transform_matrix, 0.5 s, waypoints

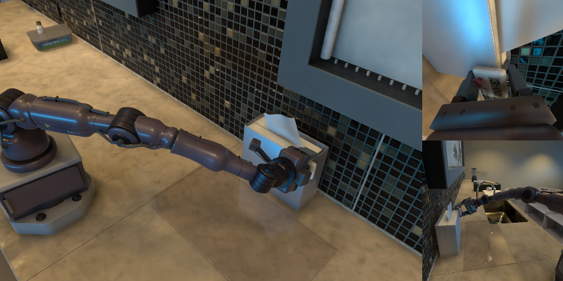R 416 554 172, -14 91 -39, -9 38 92, 57. Camera 798 9 772, -63 43 -64, 57 82 0
matrix: -0.986 -0.089 -0.143 0.416 -0.166 0.378 0.911 0.554 -0.027 0.921 -0.388 0.172; gripper: 0.057

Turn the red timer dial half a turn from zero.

matrix: -0.986 -0.080 -0.146 0.416 -0.167 0.491 0.855 0.557 0.003 0.867 -0.498 0.170
